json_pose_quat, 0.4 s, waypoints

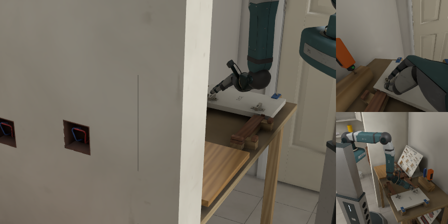R 124 -561 85, 58 -56 -59, -70 -71 -2, 5, tips 15 32 124, 16 61 126, 6 44 74. Base. Camera 1018 1067 825, -36 -84 -41, -92 39 2
{"arm": {"position": [0.124, -0.561, 0.085], "rotation": [0.164, 0.822, -0.344, 0.423], "gripper": 0.005, "thumb": [0.015, 0.032, 0.124], "index": [0.016, 0.061, 0.126], "middle": [0.006, 0.044, 0.074]}, "base": [0.000, 0.000, 0.000]}

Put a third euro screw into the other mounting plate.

{"arm": {"position": [0.250, -0.481, 0.082], "rotation": [0.094, 0.880, -0.225, 0.407], "gripper": 0.010, "thumb": [0.015, 0.030, 0.124], "index": [0.015, 0.064, 0.126]}}
